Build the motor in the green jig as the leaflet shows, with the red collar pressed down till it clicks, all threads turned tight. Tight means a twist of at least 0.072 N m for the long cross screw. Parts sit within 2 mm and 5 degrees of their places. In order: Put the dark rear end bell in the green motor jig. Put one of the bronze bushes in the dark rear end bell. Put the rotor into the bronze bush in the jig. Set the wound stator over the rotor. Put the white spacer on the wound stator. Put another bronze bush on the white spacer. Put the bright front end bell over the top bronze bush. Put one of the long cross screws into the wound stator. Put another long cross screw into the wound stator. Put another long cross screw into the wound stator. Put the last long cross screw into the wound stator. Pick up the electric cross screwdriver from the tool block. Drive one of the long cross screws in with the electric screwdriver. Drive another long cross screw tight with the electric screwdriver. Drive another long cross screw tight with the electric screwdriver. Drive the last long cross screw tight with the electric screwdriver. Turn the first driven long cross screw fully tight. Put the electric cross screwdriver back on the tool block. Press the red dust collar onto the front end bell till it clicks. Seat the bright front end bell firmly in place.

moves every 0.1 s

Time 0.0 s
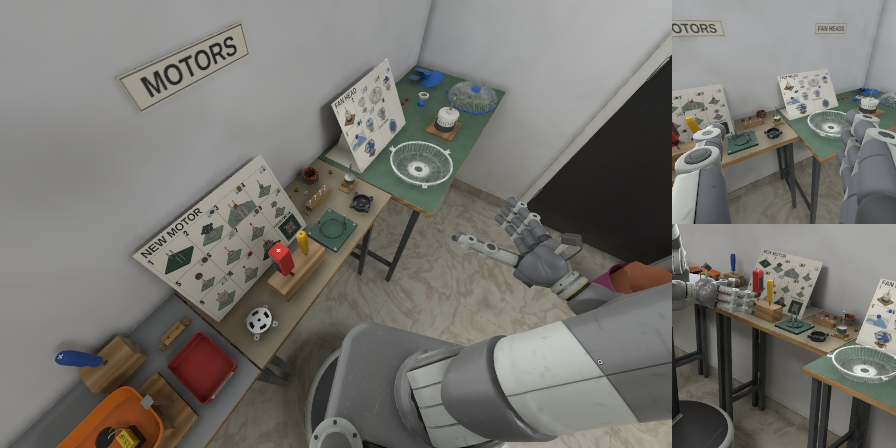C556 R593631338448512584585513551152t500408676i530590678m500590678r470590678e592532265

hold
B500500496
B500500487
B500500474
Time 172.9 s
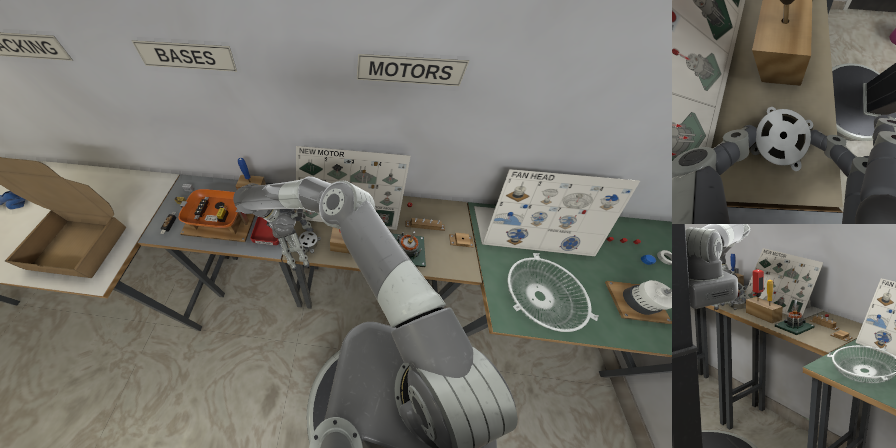C556 R473720382558581493489500401066t500453674i530616664m500543675r470616664e508617342

R500495500i500492506r500492505
R501489499t500509499i500492505m500486497r500492505
R502483497500499500500i500493504r500492505
R504477491500498500500r500492505
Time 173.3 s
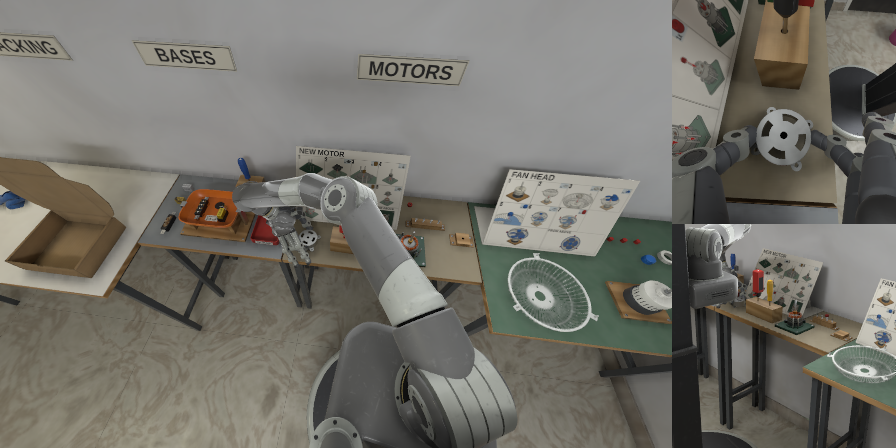C556 R474715381558581494489500401066t500454674i530606671m500543674r470606670e509613342

R507472484500498500500i500494503r500492505e516471504
R511470475500497500500i500494503r500493503
R514469467500496500500i500494503
R516468462499496499500i500495502r500497501
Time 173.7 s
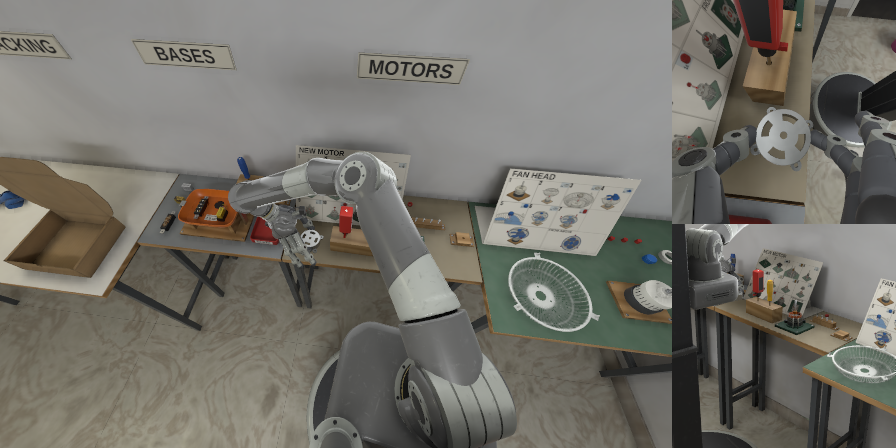C556 R478702371558581498495501400066t500453674i530599674m500543674r470597675e518596343

R517469460499496499500i500496502r500498501e520461495
R520471463499496499500e523464494
R525474468499496500500e524467493
R532478475499497500500e528471493
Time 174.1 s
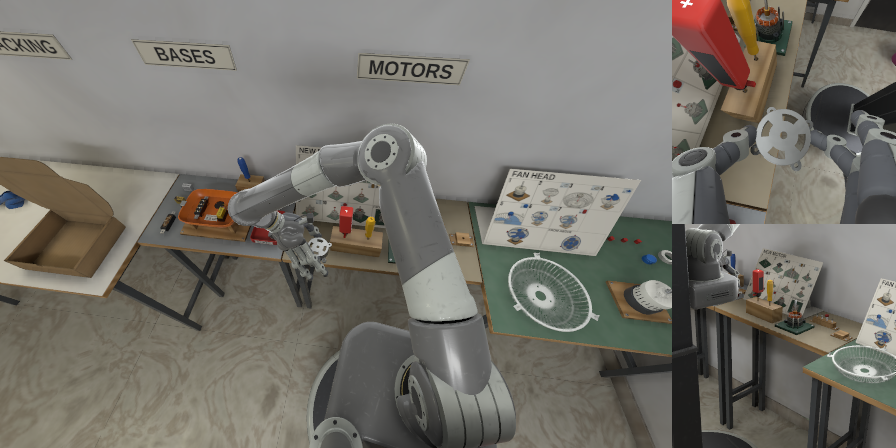C556 R487689355558581502502501400066t500453674i530596676m500543674r470595676e529579340

R540483483499498499500e533475494
R546488490499498499500e537479494
R550490494499498499500e541481493
R552491495499498500500e542482490
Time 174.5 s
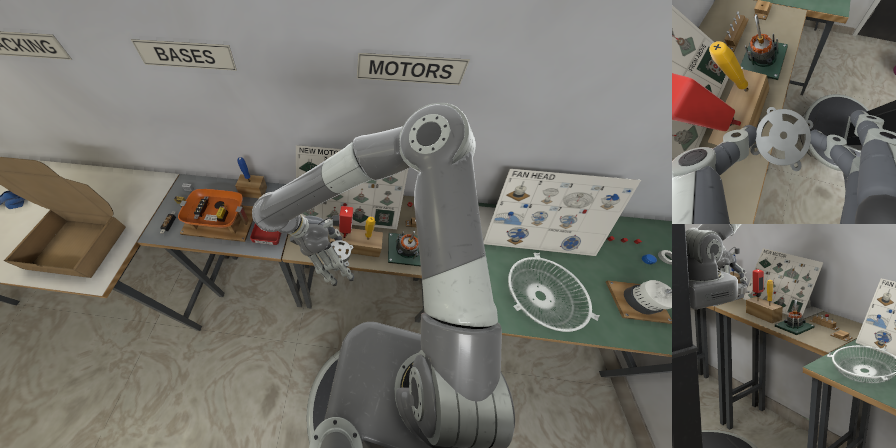C556 R506683350558581505507501400066t500453674i530596676m500543674r470595676e545569337

R552491495499498500500e544483488
R551491496499498499500e543485486
R551492498499498499500e542487484
R549494503500498499500e541490483
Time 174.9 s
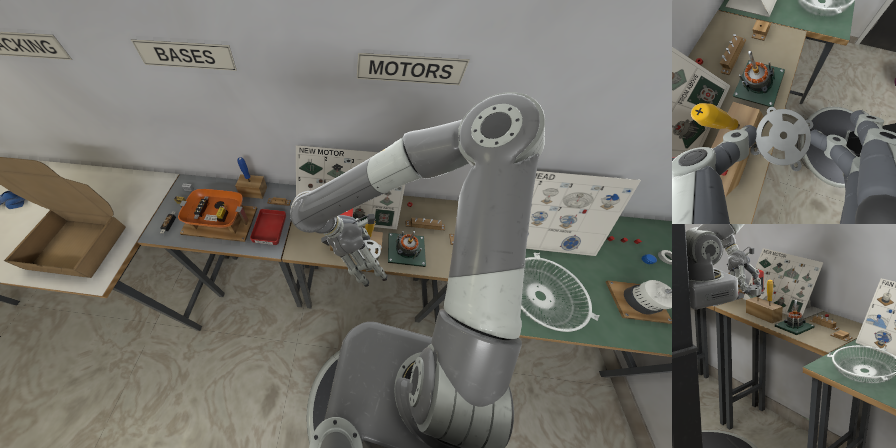C556 R529680348558581506510500401066t500453674i530596676m500543674r470595676e565562331

R547497510500498499500e539495485
R544500518500498500500e537501487
R542503526500498500500e535506490
R540505531500498499500e531511493
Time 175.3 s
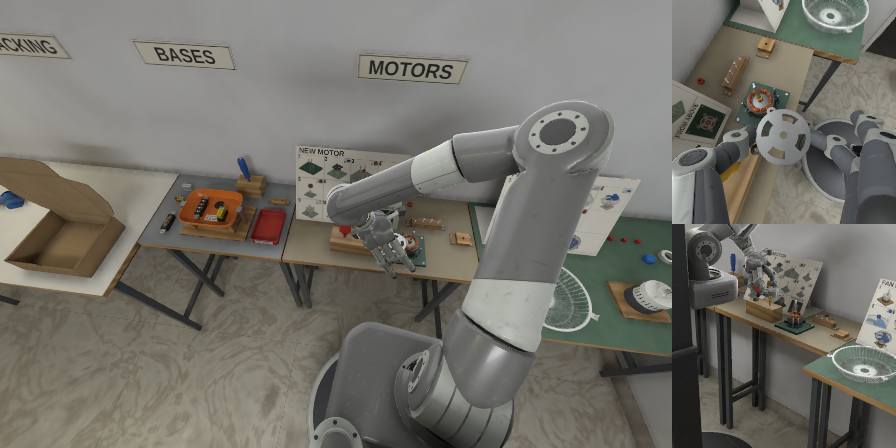C556 R549680356558581508514500401066t500453674i530596676m500543674r470595676e582562325

R539505534500498499500e529514494
R535506531500498500500e526514495
R530507526501498500500e521513496
R522506519e515511498
